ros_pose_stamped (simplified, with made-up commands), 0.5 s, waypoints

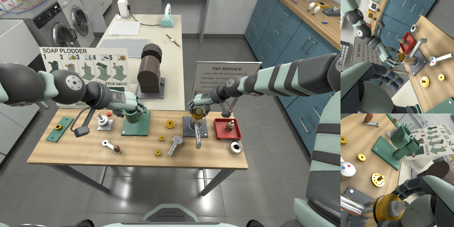R 524 -123 121, 0 1 -100, 36 93 1, 41, tips 12 12 104, 20 66 105, 6 67 105, -9 35 49. L 415 128 260, 28 7 -96, -24 97 0, 40, tips 13 -13 105, 20 -65 105, 5 -66 105, -8 -33 55. Base. Head 0 53. Camera 129 0 644, 60 0 -80, 0 -100 0
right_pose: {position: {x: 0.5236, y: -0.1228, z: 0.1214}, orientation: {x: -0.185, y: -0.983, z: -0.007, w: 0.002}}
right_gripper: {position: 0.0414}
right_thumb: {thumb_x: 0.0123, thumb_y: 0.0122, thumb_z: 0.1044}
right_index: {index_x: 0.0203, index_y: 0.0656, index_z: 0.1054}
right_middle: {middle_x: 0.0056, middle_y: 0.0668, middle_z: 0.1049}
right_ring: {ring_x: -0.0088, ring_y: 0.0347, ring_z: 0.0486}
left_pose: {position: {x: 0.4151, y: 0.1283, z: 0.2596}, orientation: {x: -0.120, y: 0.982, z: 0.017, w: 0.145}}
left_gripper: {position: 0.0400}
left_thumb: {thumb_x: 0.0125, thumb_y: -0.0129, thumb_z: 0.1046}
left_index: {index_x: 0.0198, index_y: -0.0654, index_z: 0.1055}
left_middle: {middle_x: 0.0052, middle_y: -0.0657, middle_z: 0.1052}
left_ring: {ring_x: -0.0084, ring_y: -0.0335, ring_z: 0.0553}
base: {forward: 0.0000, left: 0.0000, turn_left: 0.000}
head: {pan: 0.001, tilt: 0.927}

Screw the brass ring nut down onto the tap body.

right_pose: {position: {x: 0.5256, y: -0.1199, z: 0.1216}, orientation: {x: -0.663, y: -0.749, z: -0.006, w: 0.005}}
right_gripper: {position: 0.0264}
right_thumb: {thumb_x: 0.0136, thumb_y: 0.0326, thumb_z: 0.1003}
right_index: {index_x: 0.0190, index_y: 0.0563, index_z: 0.1042}
right_middle: {middle_x: 0.0052, middle_y: 0.0554, middle_z: 0.1021}
right_ring: {ring_x: -0.0087, ring_y: 0.0351, ring_z: 0.0477}
left_pose: {position: {x: 0.4151, y: 0.1284, z: 0.2597}, orientation: {x: -0.120, y: 0.982, z: 0.017, w: 0.146}}
left_gripper: {position: 0.0406}
left_thumb: {thumb_x: 0.0125, thumb_y: -0.0122, thumb_z: 0.1045}
left_middle: {middle_x: 0.0051, middle_y: -0.0660, middle_z: 0.1051}
left_ring: {ring_x: -0.0084, ring_y: -0.0335, ring_z: 0.0551}
base: {forward: 0.0001, left: 0.0000, turn_left: 0.000}
